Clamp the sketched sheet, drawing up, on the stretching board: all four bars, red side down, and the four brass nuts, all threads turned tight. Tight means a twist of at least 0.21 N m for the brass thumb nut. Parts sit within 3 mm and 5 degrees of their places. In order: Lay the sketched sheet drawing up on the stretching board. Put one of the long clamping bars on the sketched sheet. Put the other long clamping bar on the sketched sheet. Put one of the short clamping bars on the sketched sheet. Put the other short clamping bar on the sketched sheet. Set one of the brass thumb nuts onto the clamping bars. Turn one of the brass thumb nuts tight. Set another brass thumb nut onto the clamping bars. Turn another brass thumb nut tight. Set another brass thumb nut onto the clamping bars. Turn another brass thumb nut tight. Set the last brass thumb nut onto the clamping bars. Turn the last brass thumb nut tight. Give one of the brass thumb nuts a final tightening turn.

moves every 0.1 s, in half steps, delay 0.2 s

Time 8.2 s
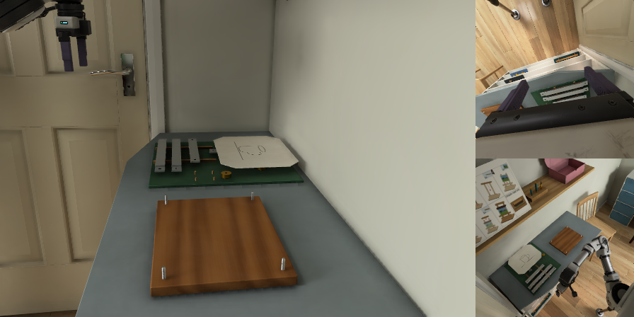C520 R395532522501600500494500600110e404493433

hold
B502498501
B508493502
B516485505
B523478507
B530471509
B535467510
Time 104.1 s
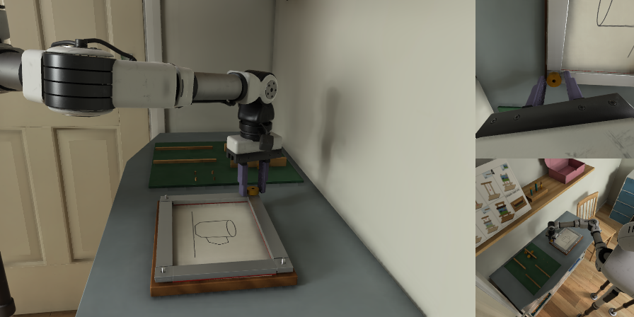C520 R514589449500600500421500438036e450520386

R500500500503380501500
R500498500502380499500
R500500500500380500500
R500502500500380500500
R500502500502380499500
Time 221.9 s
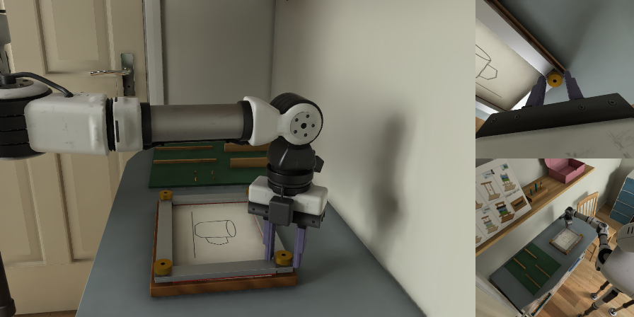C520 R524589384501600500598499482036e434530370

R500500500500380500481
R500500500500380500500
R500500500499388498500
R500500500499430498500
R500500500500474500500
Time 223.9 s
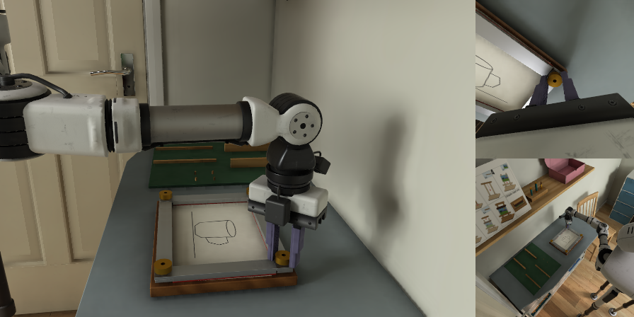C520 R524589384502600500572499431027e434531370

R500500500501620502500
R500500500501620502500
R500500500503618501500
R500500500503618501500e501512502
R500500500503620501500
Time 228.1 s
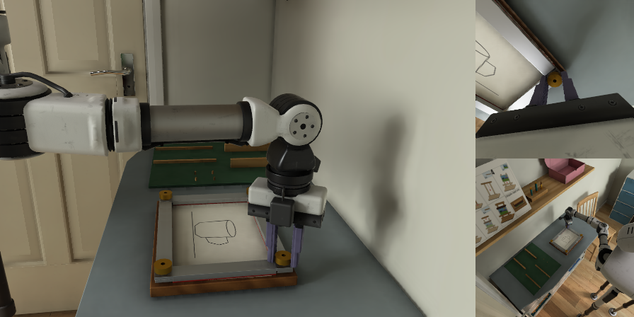C520 R524589384501600500590499456026e434530370

R500500500501558502500
R500500500500556500500
R500500500500556500500
R500500500501556502500
R500500500501554502500
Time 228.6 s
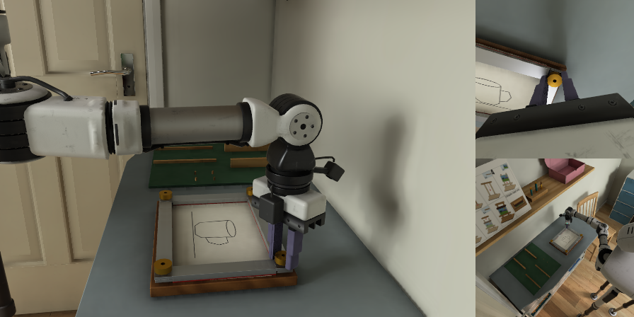C520 R524589384501600500555499417026e434531370

R500500500500542500500
R500500500500530500500
R500500500500522500500
R500500500500520500500
R500500500500520500500
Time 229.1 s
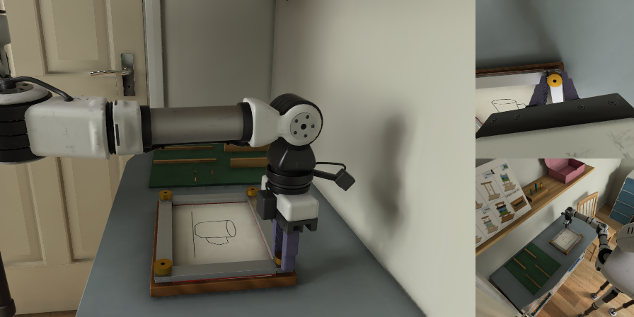C520 R524589384501600500524500403027e434531370

R500500500500522500500
R500500500500534500500
R500500500500548500500
R500500500501556502500
R500500500501556502500
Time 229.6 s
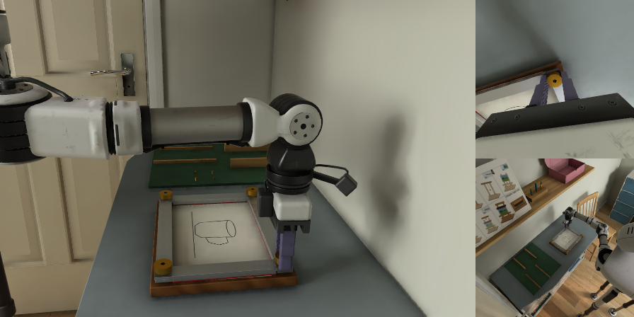C520 R524589384501600500495500400025e434531370

R500500500500500500500
hold
hold
hold
hold
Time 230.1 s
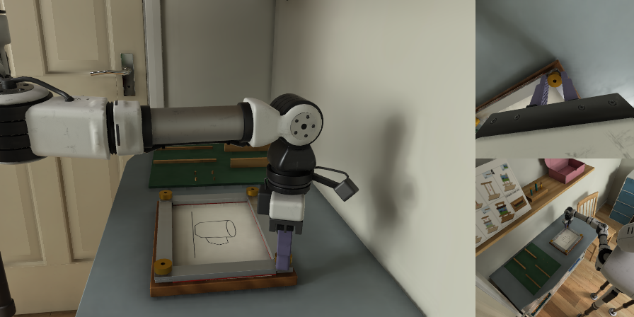C520 R524589384501600500484500401025e434531371

R500500500500500500500
R500500500500512500500
R500500500500524500500
R500500500500522500500
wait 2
R500500500500504500515
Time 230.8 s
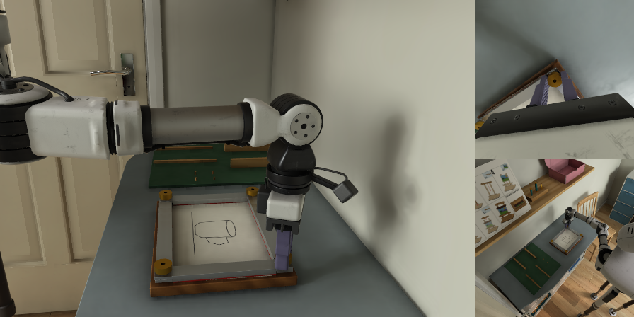C520 R524589384501600500474500403025e434531371

hold
hold
hold
hold
hold
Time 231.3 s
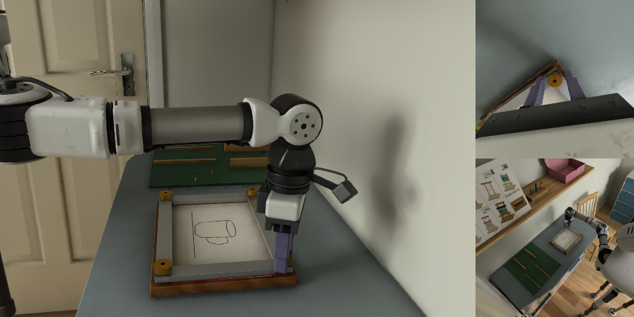C520 R524589384501600500472500404040e434531370

R495480504500498500500
R489460512
R470464531500494500500
R449482550500490500500
R433490565500486500500
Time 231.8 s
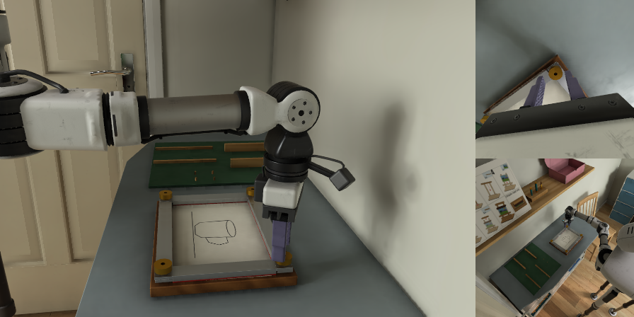C520 R521583388501600500475500403040e432528369

R425490574501484502500
R422490577501484502500
R422490577501484502500e469506482
R422488577501484502500e477508488
R420488578501484502500
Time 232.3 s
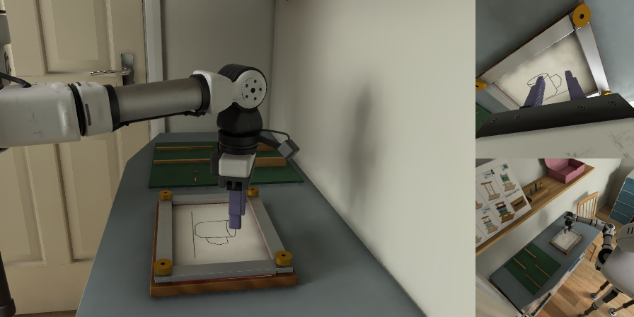C520 R501581407501600499488499401040e422528362

R420490578500482500500
R422492577500482500500
R422490577501484502500
R423490575501484502500
R433496567501486502500
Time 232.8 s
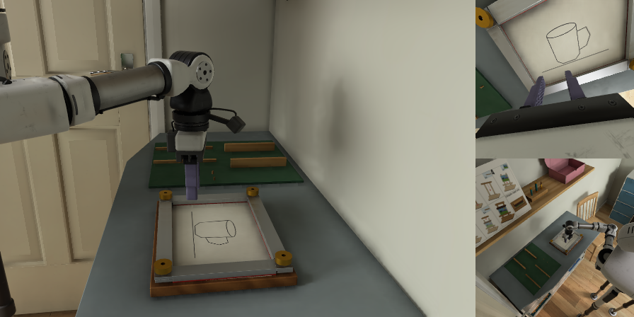C520 R480578428501600499504499400040e419528361

R446504555501488502500
R463516537
R478524522503496501500
R488518510
hold
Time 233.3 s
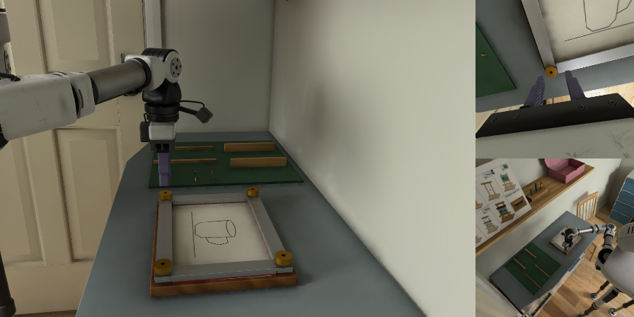C520 R467580440501600499513499401040e422529362

hold
hold
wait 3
R505518503497502499500
R508534506
R506536505498502501500
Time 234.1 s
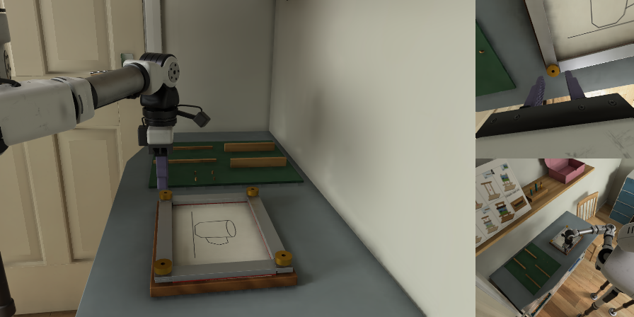C520 R467582441501600499513499401040e422530363

R501530502e500522500
R500518500
hold
hold
R500500500500500500477
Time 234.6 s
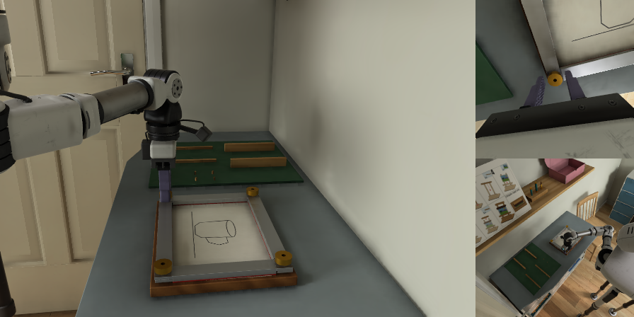C520 R468589441500600498512498401040e423534364

hold
hold
hold
hold
hold
hold
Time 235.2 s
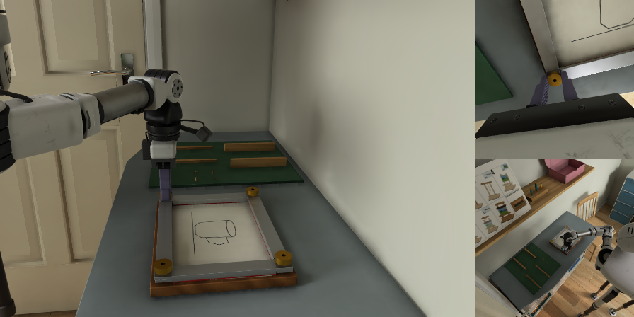C520 R468589441500600498512498401025e423534364

hold
R500500500500522500500
R500500500500546500500
R500500500499556498500
R500500500499552498500
R500500500500540500500
R500500500500528500500
